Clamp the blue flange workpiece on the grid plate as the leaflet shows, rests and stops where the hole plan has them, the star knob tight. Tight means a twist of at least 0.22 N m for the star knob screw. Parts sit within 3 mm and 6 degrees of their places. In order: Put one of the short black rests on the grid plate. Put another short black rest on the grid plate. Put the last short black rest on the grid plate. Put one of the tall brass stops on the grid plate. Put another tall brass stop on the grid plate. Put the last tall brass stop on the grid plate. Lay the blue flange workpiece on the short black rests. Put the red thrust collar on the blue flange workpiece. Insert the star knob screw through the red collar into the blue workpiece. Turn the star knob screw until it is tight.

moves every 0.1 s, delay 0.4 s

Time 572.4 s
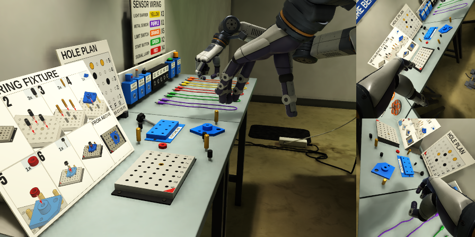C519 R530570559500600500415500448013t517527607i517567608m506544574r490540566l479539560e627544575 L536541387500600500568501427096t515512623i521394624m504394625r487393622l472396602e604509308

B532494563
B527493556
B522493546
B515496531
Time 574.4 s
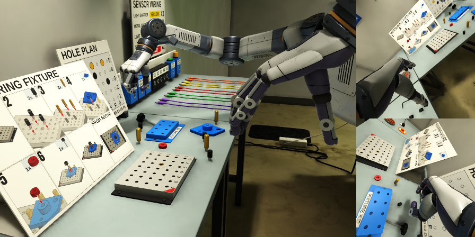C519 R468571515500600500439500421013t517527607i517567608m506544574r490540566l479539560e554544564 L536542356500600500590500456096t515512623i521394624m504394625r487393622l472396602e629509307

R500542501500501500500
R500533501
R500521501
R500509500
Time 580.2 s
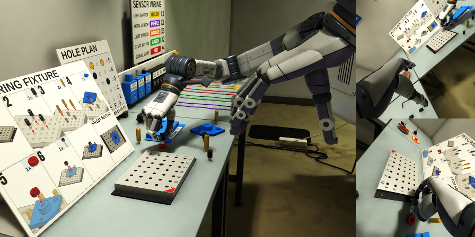C519 R489592465496600497439495421003t518534606i519558608m506545563r489542556l478542551e551560553 L536542356500600500590500456096t515512623i521394624m504394625r487393622l472396602e629509307

R500503500
R500500500500500501500
R500500500
hold
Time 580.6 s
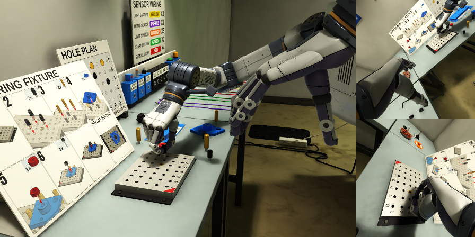C519 R491595450496600496438494421003t518534606i519558608m506545563r489542556l478542551e546564543 L536542356500600500590500456096t515512623i521394624m504394625r487393622l472396602e629509307

hold
R500500500
hold
hold
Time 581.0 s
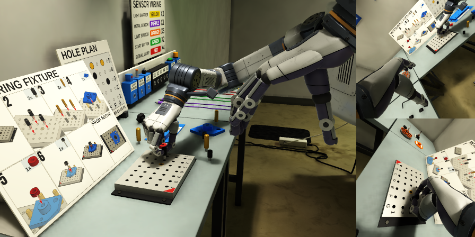C519 R491596450495600496438494421003t518534606i519558608m506545563r489542556l478542551e547565542 L536542356500600500590500456096t515512623i521394624m504394625r487393622l472396602e629509307

R500500499
hold
R500501499
R500502500
R500503500
R500504500
R500505500t500503499i501495497r500501500
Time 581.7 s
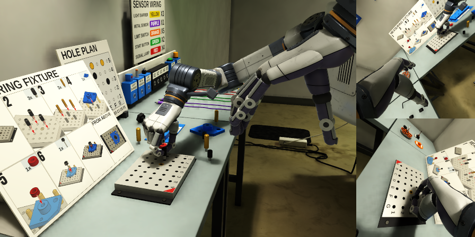C519 R491596450495600496438494421003t518534606i519558608m506545563r489542556l478542551e546565542 L536542356500600500590500456096t515512623i521394624m504394625r487393622l472396602e629509307

R500506500
R500506500
R500506500
hold
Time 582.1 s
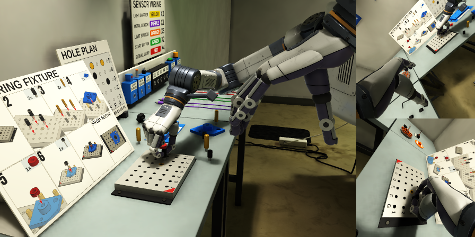C519 R491597450495600496438494421003t518534606i519558608m506545563r489542556l478542551e547565542 L536542356500600500590500456096t515512623i521394624m504394625r487393622l472396602e629509307

R500502500
hold
hold
hold
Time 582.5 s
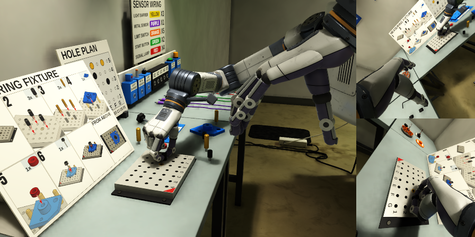C519 R491600450495600496439494421003t518533606i519558608m506545563r490543556l478542551e547566542 L536542356500600500590500456096t515512623i521394624m504394625r487393622l472396602e629509307

Rt500502499i500497499
Rt500500501i500499500
Rt500498500i500502500
Rt500495500i500504499
Rt500492500i499509499m500499503r500499502l500499501
Ri499508500m500500506r501497503l501498505
Rt500498500m500499507r500498506l500499503
Ri500501500m500500506r500499504l501498505
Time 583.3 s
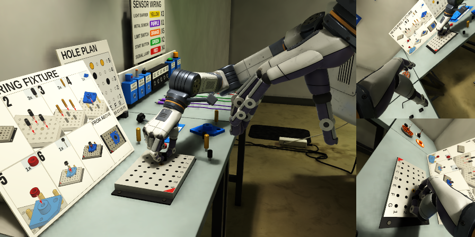C519 R491600450495600496439494421004t518532607i519559608m506545563r490543556l478542551e548567542 L536542356500600500590500456096t515512623i521394624m504394625r487393622l472396602e629509307

R500498500m500500505l500500503
R500495500r500500502l500500502
R504489501500499499500m500500502r500500502l500500502
R512484503500498499500r500500502
